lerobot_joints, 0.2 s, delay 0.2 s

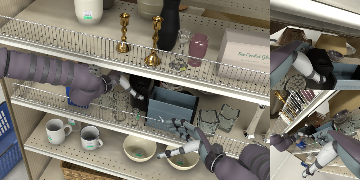R joints 74 33 57 113 53 39 -49, 522 -192 949, 0 96 -29, 100 0 0, 114, tips 16 -24 137, 21 109 141, 4 109 141, -12 110 136, -28 111 118. L joints 17 52 46 97 18 -29 -19, 749 -54 942, 41 -71 -57, -91 -24 -34, 90, tips 15 12 140, 21 -94 141, 4 -92 140, -12 -88 136, -28 -91 121. Torso joints 460. Camera -98 -236 1677, 73 18 -66, 28 -96 6
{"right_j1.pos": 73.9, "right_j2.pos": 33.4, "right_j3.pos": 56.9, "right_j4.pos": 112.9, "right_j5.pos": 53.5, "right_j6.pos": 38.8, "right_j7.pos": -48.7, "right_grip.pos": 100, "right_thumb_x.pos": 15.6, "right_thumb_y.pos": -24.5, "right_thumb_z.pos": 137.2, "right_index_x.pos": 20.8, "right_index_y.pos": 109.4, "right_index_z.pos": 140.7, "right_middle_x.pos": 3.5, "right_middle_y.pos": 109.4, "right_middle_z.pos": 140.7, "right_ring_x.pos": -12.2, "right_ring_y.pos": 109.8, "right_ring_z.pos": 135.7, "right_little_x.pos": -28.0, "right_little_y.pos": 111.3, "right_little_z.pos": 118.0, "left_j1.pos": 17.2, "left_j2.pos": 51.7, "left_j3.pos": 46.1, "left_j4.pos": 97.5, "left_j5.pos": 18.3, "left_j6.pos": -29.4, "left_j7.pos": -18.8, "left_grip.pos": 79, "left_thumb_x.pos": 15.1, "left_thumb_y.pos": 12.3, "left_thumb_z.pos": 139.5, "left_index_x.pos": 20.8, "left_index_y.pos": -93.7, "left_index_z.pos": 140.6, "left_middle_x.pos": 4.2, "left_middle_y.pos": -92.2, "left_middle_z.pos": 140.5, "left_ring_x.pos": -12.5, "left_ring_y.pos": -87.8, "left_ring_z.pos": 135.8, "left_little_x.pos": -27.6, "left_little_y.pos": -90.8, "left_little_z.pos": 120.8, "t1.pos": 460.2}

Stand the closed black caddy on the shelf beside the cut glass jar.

{"right_j1.pos": 73.9, "right_j2.pos": 33.4, "right_j3.pos": 56.9, "right_j4.pos": 112.9, "right_j5.pos": 53.5, "right_j6.pos": 38.9, "right_j7.pos": -48.7, "right_grip.pos": 100, "right_thumb_x.pos": 15.6, "right_thumb_y.pos": -24.7, "right_thumb_z.pos": 137.1, "right_index_x.pos": 20.7, "right_index_y.pos": 109.4, "right_index_z.pos": 140.7, "right_middle_x.pos": 3.6, "right_middle_y.pos": 109.6, "right_middle_z.pos": 140.7, "right_ring_x.pos": -12.2, "right_ring_y.pos": 110.0, "right_ring_z.pos": 135.6, "right_little_x.pos": -27.7, "right_little_y.pos": 111.7, "right_little_z.pos": 117.9, "left_j1.pos": 9.4, "left_j2.pos": 50.9, "left_j3.pos": 35.4, "left_j4.pos": 91.3, "left_j5.pos": 34.0, "left_j6.pos": -21.5, "left_j7.pos": -22.4, "left_grip.pos": 66, "left_thumb_x.pos": 15.9, "left_thumb_y.pos": -8.7, "left_thumb_z.pos": 141.6, "left_index_x.pos": 20.7, "left_index_y.pos": -82.5, "left_index_z.pos": 140.6, "left_middle_x.pos": 4.6, "left_middle_y.pos": -86.2, "left_middle_z.pos": 139.8, "left_ring_x.pos": -11.9, "left_ring_y.pos": -86.8, "left_ring_z.pos": 135.8, "left_little_x.pos": -27.6, "left_little_y.pos": -91.6, "left_little_z.pos": 120.9, "t1.pos": 460.2}
